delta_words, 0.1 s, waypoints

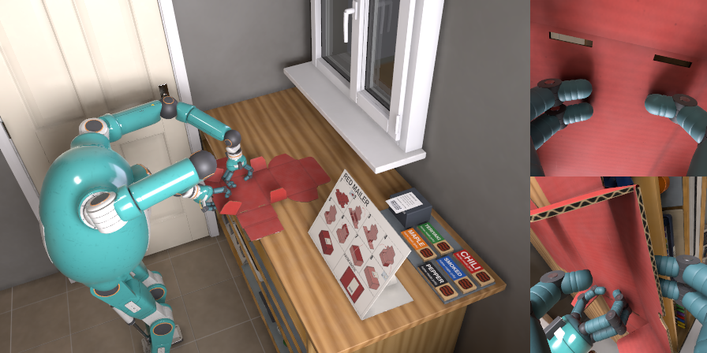R -279 1349 1490, 62 69 37, -74 67 -1, 47, tips 0 -31 130, 12 31 131, -12 36 132. L -223 1387 1638, 2 100 -3, 86 0 51, 44, tips 0 31 129, 12 -30 129, -12 -30 130. Base. Camera 1389, -5 64 77, 100 8 0

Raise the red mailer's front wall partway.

R right 31 up 17 away 14 tipleft 3 close 3t500500500i500501500m500492498 L left 1 down 11 tipright 1 open 4t500502502i500497505m500499502 B499500500
